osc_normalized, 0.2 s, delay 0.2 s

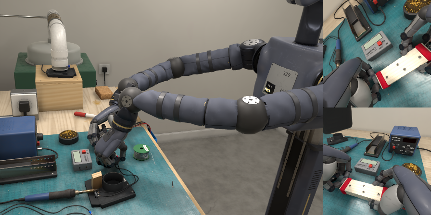R 690 -98 22, 0 59 -81, 100 1 0, 30, tips 15 24 124, 23 68 125, 6 69 125, -10 43 56, -22 42 51. L 683 8 8, -31 -1 -95, -95 -4 31, 0, tips 13 -39 107, 19 -53 109, 7 -45 62, -10 -43 56, -22 -41 51. Camera 859 745 533, -36 -85 -39, -93 35 9

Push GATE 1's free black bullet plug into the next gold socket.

[0.000, 0.002, 0.000, 0.000, 0.000, 0.001, 0.69, 0.000, 0.000, 0.000, 0.000, 0.000, 0.000, 0.000, 0.000, 0.000, 0.000, 0.000, 0.000, 0.000, 0.000, 0.000, -0.026, 0.027, 0.036, -0.101, 0.056, 0.034, 0.92, 0.006, 0.022, -0.001, -0.003, -0.028, -0.003, 0.000, 0.003, 0.016, 0.000, 0.007, 0.014, 0.000, 0.000, 0.000]
